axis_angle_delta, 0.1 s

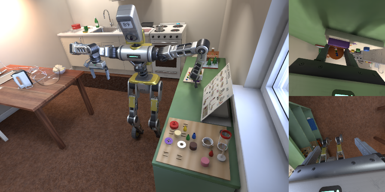R 373 -155 306, 0 0 -100, 0 -100 0, 110. L -167 482 48, -81 6 -58, -7 -100 0, 49. Base. Camera 1187 524 831, -74 -33 -59, -33 94 -10

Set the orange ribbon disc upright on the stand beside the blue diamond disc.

left position: 0.0 0.0 0.0; rotation: -0.79 -0.61 0.03 0.3; gripper: 4.7
base: 0.0 0.0 0.0
